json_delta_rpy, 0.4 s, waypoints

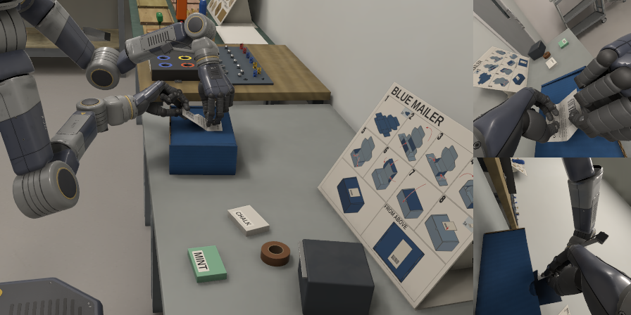R 475 16 115, 91 -11 -40, 36 70 62, 0, tips 14 43 123, 24 51 125, 6 51 124, -10 43 56, -22 42 51. L 540 -3 93, 1 -1 -100, -21 98 -1, 7, tips 14 -36 123, 24 -59 125, 6 -56 124, -10 -40 63, -21 -39 57. Base. Camera 254 -1266 649, 25 86 -45, 97 -24 7

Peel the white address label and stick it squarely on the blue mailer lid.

{"right": {"position": {"x": 3.7, "y": 4.2, "z": 2.4}, "rotation": {"roll": 0.1, "pitch": 0.1, "yaw": 0.0}, "grip": 0.05, "thumb": {"thumb_x": 0.2, "thumb_y": -8.9, "thumb_z": 0.7}, "index": {"index_x": 0.6, "index_y": 7.7, "index_z": 0.3}, "middle": {"middle_x": -0.1, "middle_y": 8.5, "middle_z": 0.6}, "ring": {"ring_x": -0.1, "ring_y": -0.9, "ring_z": 1.5}, "little": {"little_x": 0.7, "little_y": -1.0, "little_z": 1.4}}, "left": {"position": {"x": -2.2, "y": -0.3, "z": -15.2}, "rotation": {"roll": 0.4, "pitch": 0.8, "yaw": -0.2}, "grip": 0.00, "thumb": {"thumb_x": 2.0, "thumb_y": -6.0, "thumb_z": -1.6}, "index": {"index_x": -0.1, "index_y": 2.3, "index_z": -0.5}, "middle": {"middle_x": 0.0, "middle_y": 0.4, "middle_z": -0.2}, "ring": {"ring_x": -0.1, "ring_y": -0.6, "ring_z": -2.8}, "little": {"little_x": 0.5, "little_y": -0.5, "little_z": -2.7}}, "base": {"forward": 0.0, "left": -0.2, "turn_left": 0.0}}
